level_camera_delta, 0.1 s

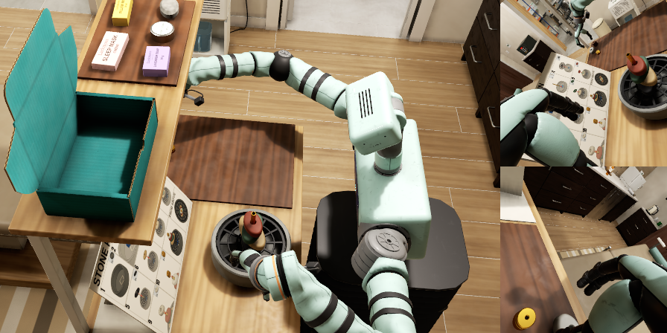R -209 1237 1156, 1 100 -1, -92 0 -38, 52, tips 13 7 104, 20 72 106, 6 72 105. L 48 1033 540, 0 100 0, 59 0 -81, 81, tips 13 10 103, 18 -89 104, 3 -90 105. Base. Camera 1345, 3 78 63, 100 -4 0

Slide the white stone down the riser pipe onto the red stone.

R472518538501502501501t500500500i500500500 L500500500500500500500 B500500500
